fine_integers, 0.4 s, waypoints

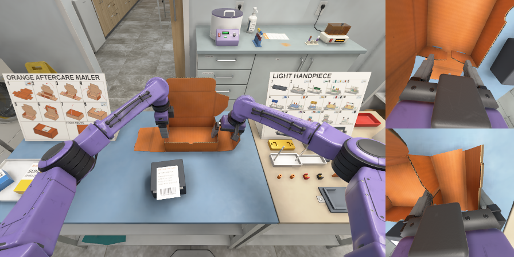R 612 -144 29, 14 21 -97, 3 -98 -20, 94. L 615 121 78, 0 -1 -100, -100 -6 0, 74. Base. Head 0 49. Camera 125 -1 631, 66 0 -75, 0 -100 0
61180,-14372,2917,-29264,-252,-2132,9392,61460,12092,7753,22840,-21542,115,7376,0,0,0,13,8495

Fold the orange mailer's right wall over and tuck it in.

61382,-13264,2986,-29273,-254,-2101,9390,61494,12263,6341,22842,-21532,4,7493,1,0,4,8,8492
